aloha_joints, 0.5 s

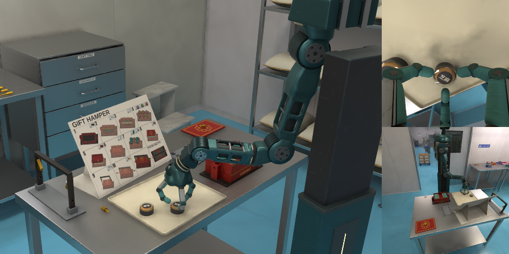R joints -64 4 94 -15 -60 -156, 275 338 29, 0 0 -100, -74 -68 0, 50, tips 0 -34 138, 29 17 138, -29 17 137. Torso joints 824. Base. Camera -916 1077 936, 77 -50 -40, -53 -84 4
[-1.110, 0.070, 1.632, -0.267, -1.053, -2.720, 0.34, 0.000, -0.034, 0.138, 0.029, 0.017, 0.138, -0.029, 0.017, 0.137, 0.824, 0.000, 0.000, 0.000]

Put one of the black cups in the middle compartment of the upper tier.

[-1.110, 0.071, 1.618, -0.270, -1.040, -2.716, 0.25, 0.000, -0.025, 0.137, 0.021, 0.013, 0.137, -0.022, 0.013, 0.136, 0.824, 0.000, 0.000, 0.000]
